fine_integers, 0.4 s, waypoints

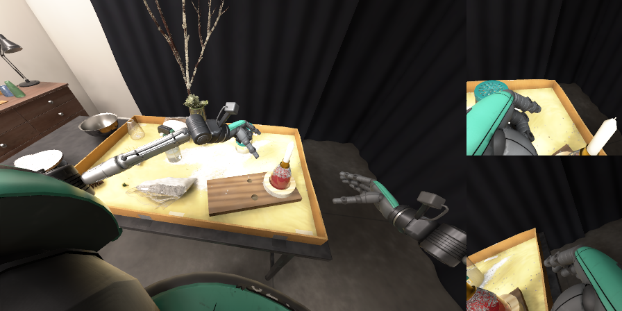R 469 -200 167, 25 83 -49, 96 -27 3, 96, tips 15 -13 123, 21 105 124, 4 106 125, -13 107 122, -28 105 102. L 499 94 246, 16 -74 -66, -98 -17 -5, 72, tips 15 12 123, 15 -106 124, 7 -44 74, -10 -40 66, -21 -39 59. Base. Head 20 44. Camera 78 28 592, 67 25 -70, 34 -94 0
46923,-20020,16691,-18203,-14095,-10874,9600,1517,-1261,12284,2148,10526,12440,384,10643,12549,-1272,10688,12183,-2772,10471,10198,49930,9355,24645,18835,-16143,8986,7220,1506,1233,12297,1546,-10589,12365,662,-4385,7409,-981,-4014,6615,-2105,-3947,5912,0,0,0,3496,7692

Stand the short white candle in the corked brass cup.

46916,-19984,16705,-18192,-14098,-10879,9600,1565,-1240,12352,2144,10554,12430,393,10597,12542,-1267,10688,12184,-2766,10487,10206,49112,13213,25887,18737,-16293,8983,7201,1564,1237,12337,1554,-10584,12373,663,-4386,7420,-982,-4014,6564,-2078,-3950,5924,5,14,0,3489,7691
